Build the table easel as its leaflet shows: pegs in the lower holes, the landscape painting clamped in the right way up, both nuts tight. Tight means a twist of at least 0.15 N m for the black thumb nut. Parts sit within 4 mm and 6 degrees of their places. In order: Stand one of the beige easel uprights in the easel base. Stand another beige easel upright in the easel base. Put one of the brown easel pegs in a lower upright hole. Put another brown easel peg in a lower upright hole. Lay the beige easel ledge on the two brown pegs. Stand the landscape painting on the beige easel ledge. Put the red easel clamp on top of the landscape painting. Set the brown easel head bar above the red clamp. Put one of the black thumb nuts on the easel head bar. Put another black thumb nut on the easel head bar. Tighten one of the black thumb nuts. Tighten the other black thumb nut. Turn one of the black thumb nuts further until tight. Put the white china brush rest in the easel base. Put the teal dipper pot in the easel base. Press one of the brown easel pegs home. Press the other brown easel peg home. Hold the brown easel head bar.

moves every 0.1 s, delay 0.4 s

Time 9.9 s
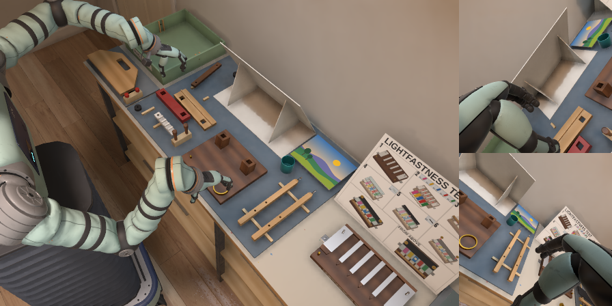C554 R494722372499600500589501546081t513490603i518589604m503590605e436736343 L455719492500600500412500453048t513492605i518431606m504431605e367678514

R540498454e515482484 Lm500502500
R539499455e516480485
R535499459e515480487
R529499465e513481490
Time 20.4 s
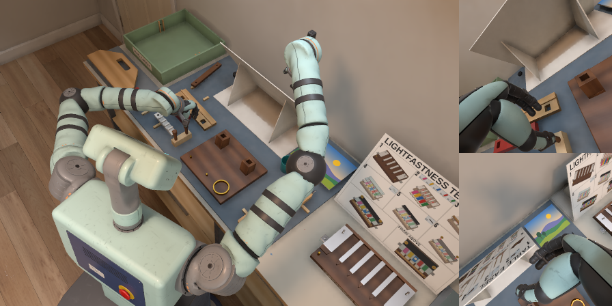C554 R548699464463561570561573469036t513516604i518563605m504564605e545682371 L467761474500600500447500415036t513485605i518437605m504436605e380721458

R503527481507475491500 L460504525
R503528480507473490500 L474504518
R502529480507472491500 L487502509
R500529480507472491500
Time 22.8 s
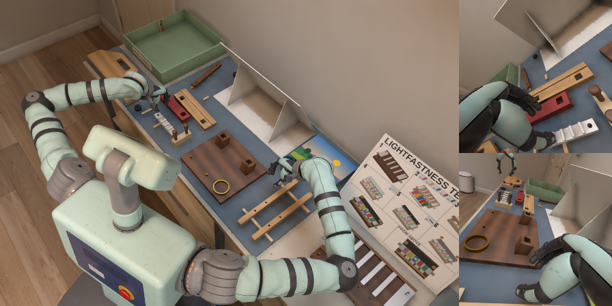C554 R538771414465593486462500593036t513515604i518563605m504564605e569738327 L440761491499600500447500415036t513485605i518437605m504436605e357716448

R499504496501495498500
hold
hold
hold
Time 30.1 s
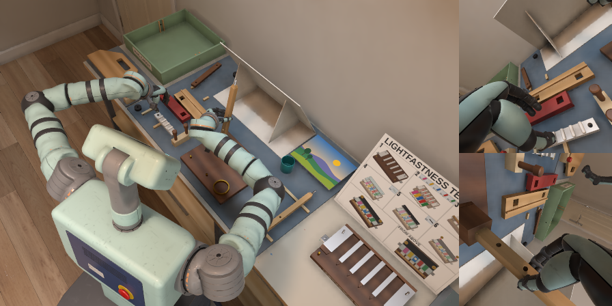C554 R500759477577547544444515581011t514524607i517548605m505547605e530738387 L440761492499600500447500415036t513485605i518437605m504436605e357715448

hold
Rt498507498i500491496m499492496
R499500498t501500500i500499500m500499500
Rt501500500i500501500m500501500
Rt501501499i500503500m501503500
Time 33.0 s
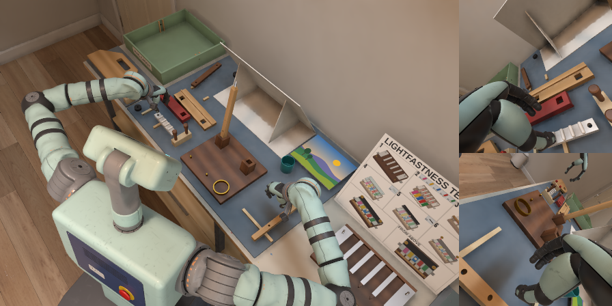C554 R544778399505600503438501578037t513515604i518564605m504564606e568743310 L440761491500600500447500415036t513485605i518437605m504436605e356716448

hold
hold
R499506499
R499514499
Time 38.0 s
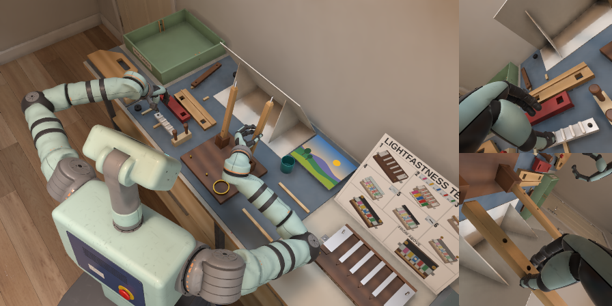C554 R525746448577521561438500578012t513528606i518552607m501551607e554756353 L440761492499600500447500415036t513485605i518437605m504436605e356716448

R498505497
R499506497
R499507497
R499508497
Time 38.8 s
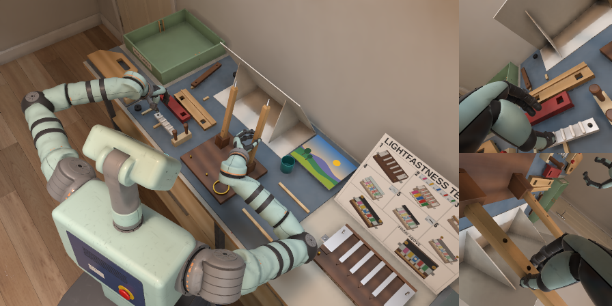C554 R524752447579521558440508580012t513528606i518552607m501551607e553758353 L440761492500600500447500415036t513485605i518437605m504436605e356716448

R498510497
R498508497
R499503498
hold
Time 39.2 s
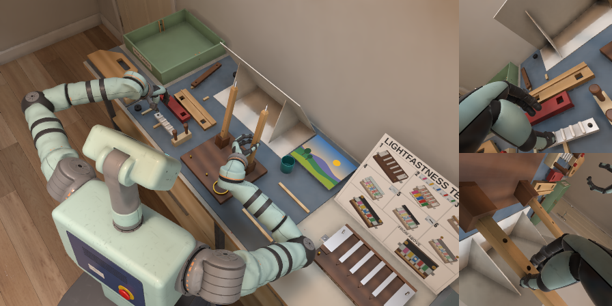C554 R523758446579521558440508580012t513528606i518552607m501551607e551761351 L440761492500600500447500415036t513485605i518437605m504436605e356716448

hold
Rt498508498i499487496m502489496 L501497501500508500500
R499500498t499503499i500496499m501496499 L502495501500518500500
R499500498t500501500i500501500m500501500 L503496497500524500500
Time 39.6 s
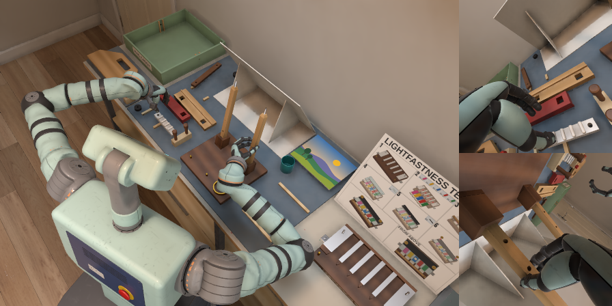C554 R523760446579520558440508580012t512528606i518552607m501551607e551763350 L440761492500600500447500415036t513485605i518437605m504436605e357716448

Rt501501499i501503500m500503500 L505499492500527499500
Ri500503500m500503500 L506501490500528499500
R499498498t501499500i500503500m500503500 L506502489500529500500
R496497495t501495499i500505499m500505499 L506502489500529500500
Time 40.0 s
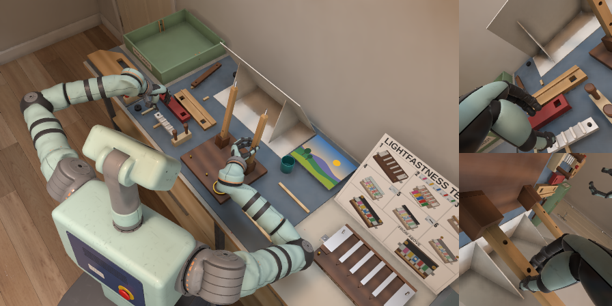C554 R523760446579521558440508580015t511524607i517552607m501551607e551763350 L441760492499600500429500430036t513485605i518437605m504436605e355716448

R491496491t500491499i500507499m501508499 L507502490501529500500
R486494484500501502500t500491498i500508499m502509499 L506502489501529500500
R487492476499503504500t500495499i500504500m502504499 L506502489500529500500
R508493469498507511500t500499499e500510484 L506501489500529500500
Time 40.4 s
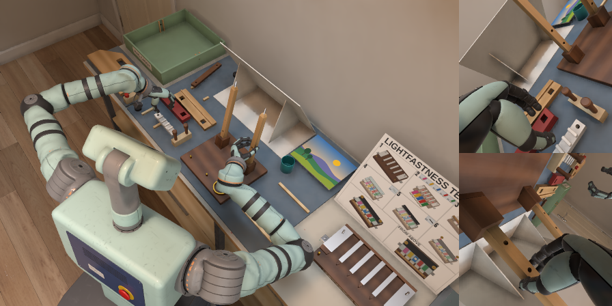C554 R522760445579521558440508580020t512523606i518556606m501555607e550763350 L443762487500600500406500466036t513485605i518437605m504436605e356719448

R534494465497510518500i500499500 L507502489500528500500
R549495466496512521500 L508502489500528500500
R555496469496513522500 L507502489500529500500
R557497471496514522500 L506502489500529500500
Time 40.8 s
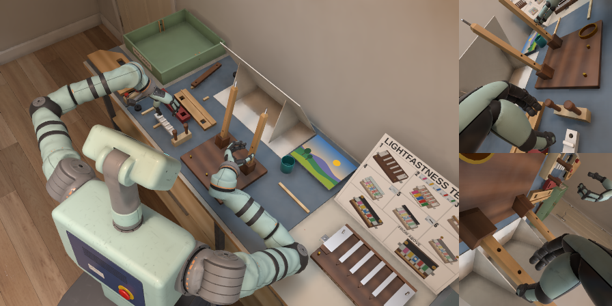C554 R519758435580529553443504582034t512516605i518563606m503562605e548768347 L446763483500600500401500511036t513485605i518437605m504436605e361724451

R556497472497514521500e518485463 L506502489500528501500
R550496475497512519500e516482467 L505502490501525501500
R542496479497509516500e512485474 L505501492500521500500
R530497485498507511500 L503500494500514500500
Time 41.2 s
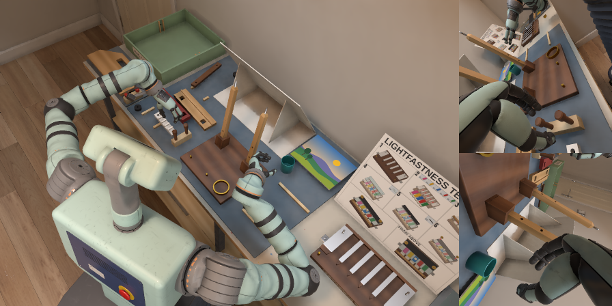C554 R542758421573557537460493591033t513517604i518562606m503562605e555766330 L449765479501600500415501552036t513485605i518437605m504436605e370729454

R517498491499505506500 L501500496500508500500
R507498495 L500499498500504500500
hold
R500498499
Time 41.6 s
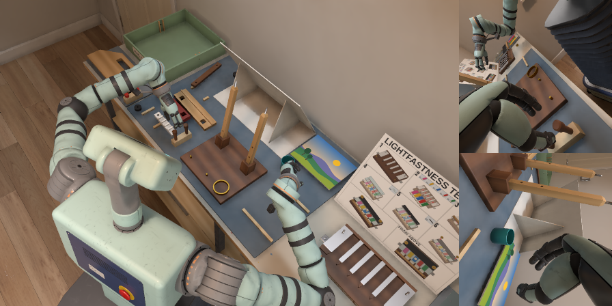C554 R560758412561575525475488596033t513517604i518562606m503562605e561760318 L451766476501600500435501576036t513485605i518437605m504436605e377730457

R500498499500500500500
hold
L499500499
L499506499500500501500
L499513498
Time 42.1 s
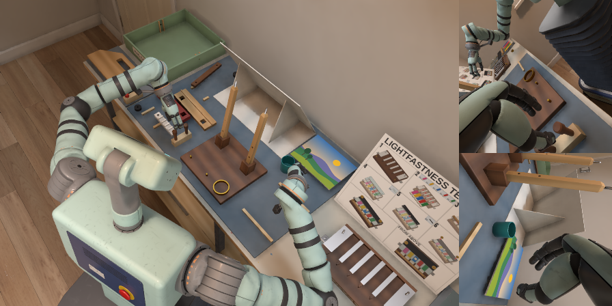C554 R562758411560577523478488597033t513517604i518562606m503562605e561759316 L451766475501600500438501579036t513485605i518437605m504436605e378730457

L499518498
L500519499501500500500
L499516499
L499511499
L500505499
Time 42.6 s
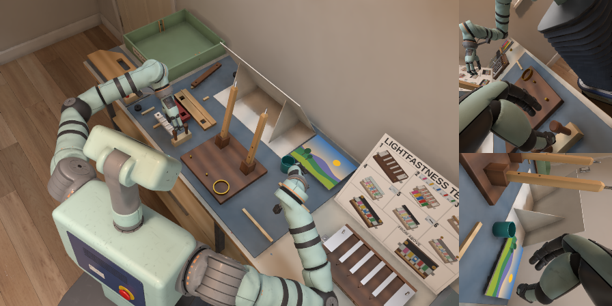C554 R562758411560577523478488597033t513517604i518562606m503562605e561759316 L451771475500600500438500579036t513485605i518437605m504436605e378733456

hold
hold
Lt501493500i500506500m500506500
Lt501486500i500512500m500513501
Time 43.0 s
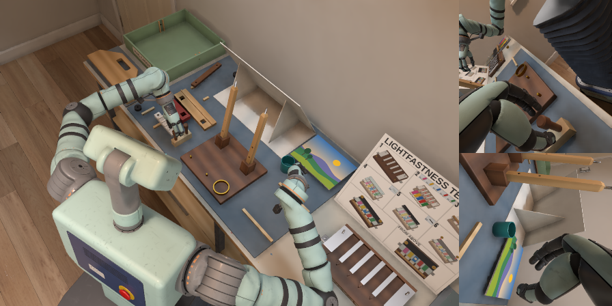C554 R562758411560577523478488597033t513517604i518562606m503562605e561759316 L451778475500600500438500579036t513485605i518437605m504436605e379736456

Li500512500m500513500
hold
hold
Lt500496499i500504499m500503499
Lt500494498i500505498m500504499
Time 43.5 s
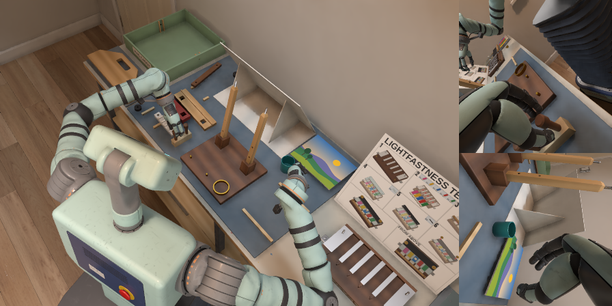C554 R562758411560577523478488597033t513517604i518562606m503562605e561759316 L451778475500600500438500579020t514477605i518444606m504444606e379736456

Lt500492498i500506498m500505499
Lt500490498i500506498m500505499
Lt500488497
Lt500486497i499506499m500505498
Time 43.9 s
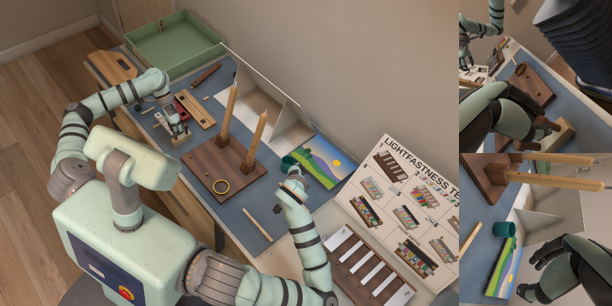C554 R562758411560577523478488597033t513517604i518562606m503562605e561759316 L451778475500600500438499579011t514474605i518449606m503449605e379736456

L499499499
L499498499
L499491499
L500483499
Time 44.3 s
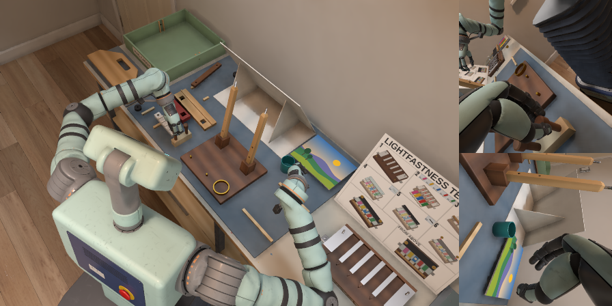C554 R562758411560577523478488597033t513517604i518562606m503562605e561759316 L451777475500600500438499579010t514473605i518450605m503450606e379736456

L501474498501500499500
L503470496503500497500
L507478491507500490500
L512489487512500483500
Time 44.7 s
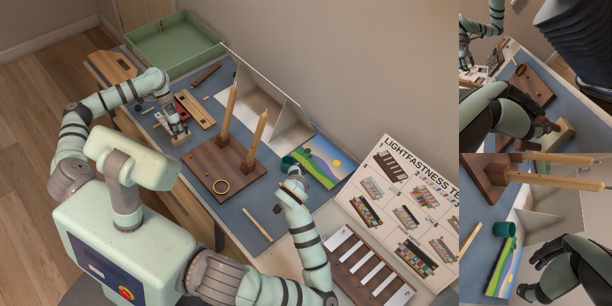C554 R562758411560577523478488597033t513517604i518562606m503562605e561759316 L451775475500600501438499579010t514472605i518449606m503449606e378734456

L515497485516500479500
L517501484518500477500
L518504485518500477500
L519505485518500477500
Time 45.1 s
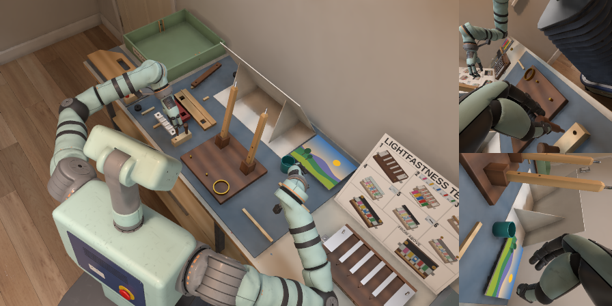C554 R562758411560577523478488597033t513517604i518562606m503562605e561759316 L455765472514598512438499579010t514472605i518449606m503449606e373733455

L520506487518500476500
L521506488518500476500
L521507488519500476500
L521507489519500476500
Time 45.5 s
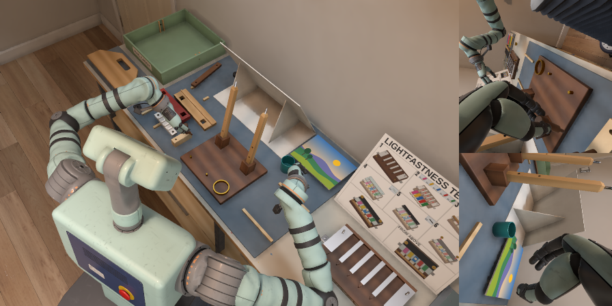C554 R562758411560577523478488597033t513517604i518562606m503562605e561759316 L463766467542584534438499579010t514472605i518449606m503449606e365746448

L519507490517500478500
L516507491515499482500
L511505494510499487500
L507502496506500492500
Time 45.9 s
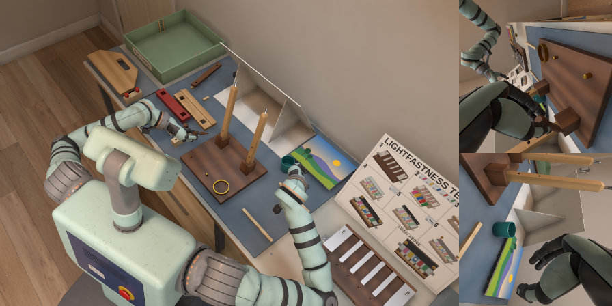C554 R562758411560577523478488597033t513517604i518562606m503562605e561759316 L473768463567552553438500579010t514472605i518449606m503449606e366767435

hold
L500499499501500499500
L500499499
hold
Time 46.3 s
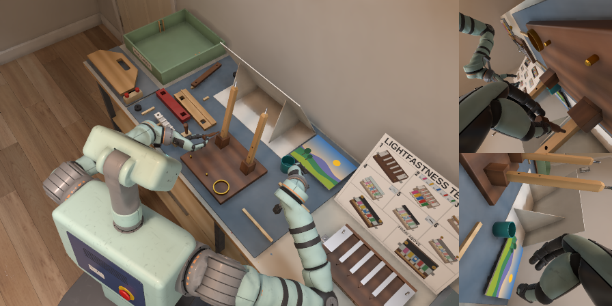C554 R562758411560577523478488597033t513517604i518562606m503562605e561759317 L480770460576524560438500578010t514472605i518449606m503449606e370778424

hold
hold
hold
L500498498
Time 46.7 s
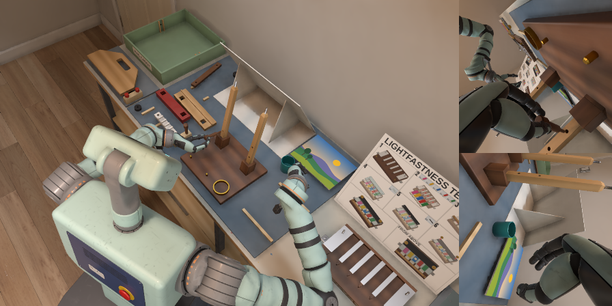C554 R562758411560577523478488597033t513517604i518562606m503562605e561759317 L481770460577521561438500578010t514472605i518449606m503449606e370779424

hold
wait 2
L501500503
L503501506500501500500
L504500505
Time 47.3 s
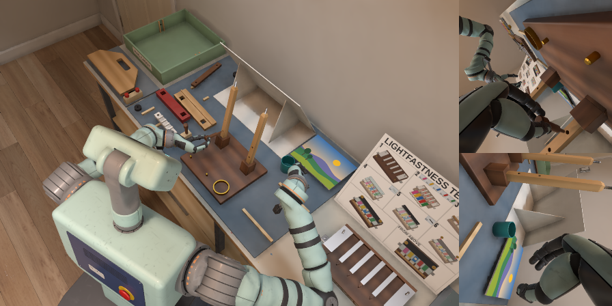C554 R562758411560577523478488597033t513517604i518562606m503562605e561759316 L481770460577521561438500578010t514472605i518449606m503449606e370779424

L504500504
L505500503
L505500503
L505500504
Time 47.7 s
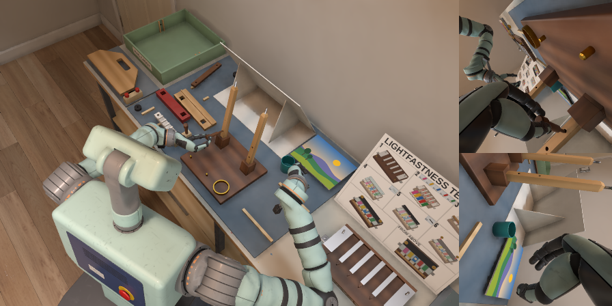C554 R562758411560577523478488597033t513517604i518562606m503562605e561759317 L482771462577521560439500579010t514472605i518449606m503449606e372778425

L506500504
L505500504
L504500503
hold
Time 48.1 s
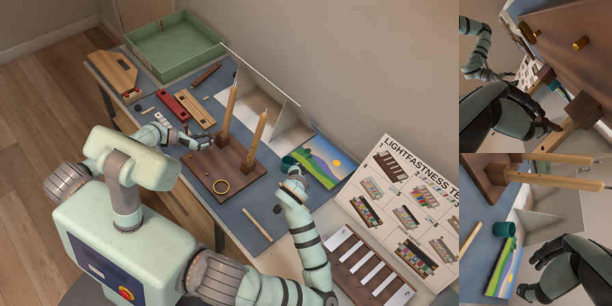C554 R562758411560577523478488597033t513517604i518562606m503562605e561759316 L485772464577521560439500579010t514472605i518449606m503449606e374778426

hold
hold
Lt499499499i500501499m501500499
Lt499500500i500500499m501500500
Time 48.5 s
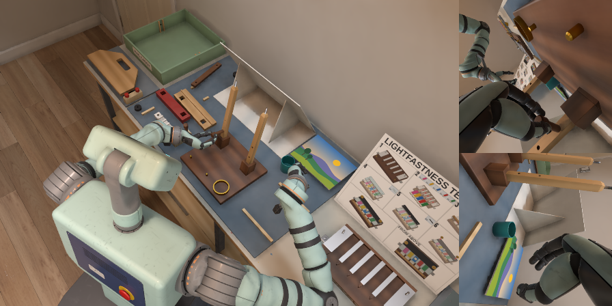C554 R562758411560576523478488597033t513517604i518562606m503562605e561759317 L487772465577521560439500579010t514472605i518449606m503449606e376778427

Lt500501500i500499500m499500500
Lm499499500
Lt501501500i500498501m500499500
L499498499t500502500i500498500m500498500
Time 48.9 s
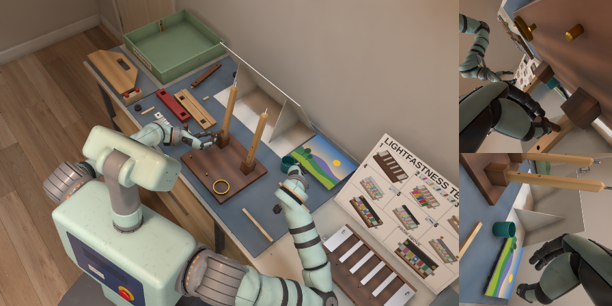C554 R562758411560577523478488597033t513517604i518562606m503562605e561759317 L487772465577521560439500579012t513473605i518449606m503448606e376778427

Lt500505500i500495500m500495500
L498498498t499509499i500491499m500491499
L495497496t499510499i500490499m501490499
L490496493499500501500t499507499
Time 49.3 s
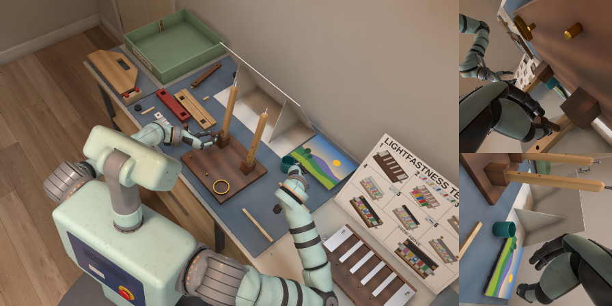C554 R562758411560577523478488597033t513517604i518562606m503562605e561759316 L487772465577521560439500579015t514475606i518447606m503447606e376778427

L483494489498500502500i500497500
L479492489496500504500t500501500m500499500
L481492500491500512500
L485493511486501519500
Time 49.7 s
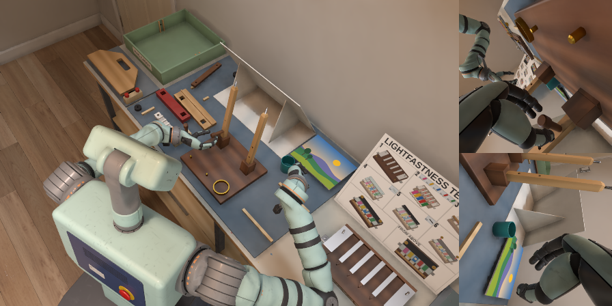C554 R562758411560577523478488597033t513517604i518562606m503562605e561759316 L485771464577522560439500579034t513484605i518437605m503437605e374778427

L487493516483501521500e500459538
L488493518482500522500e506458535
L488493518482500523500
L487492517482500523500
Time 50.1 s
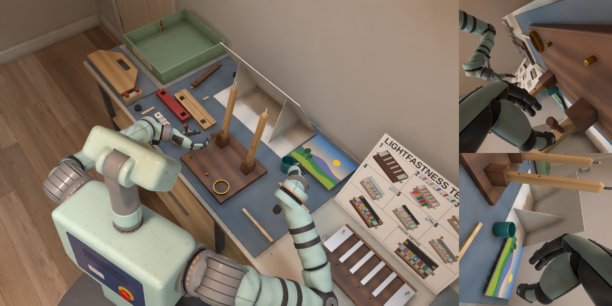C554 R562758411560576523478488597033t513517604i518562606m503562605e561759316 L476770463571543556439500579036t513485605i518436606m503436605e367768434

L488493517482500523500
L489493518482500523500
L488494518483500523500
L489495517483500522500
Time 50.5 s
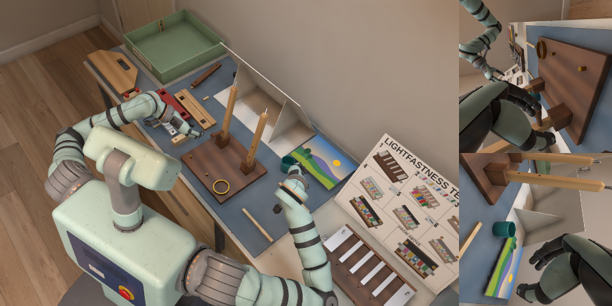C554 R562758411560577523478488597033t513517604i518562606m503562605e561759316 L470769471550577539439500579036t513485605i518436606m503436605e370749448

L490495515485500520500
L492495513488500517500
L494497509491500512500
L496498504495500507500
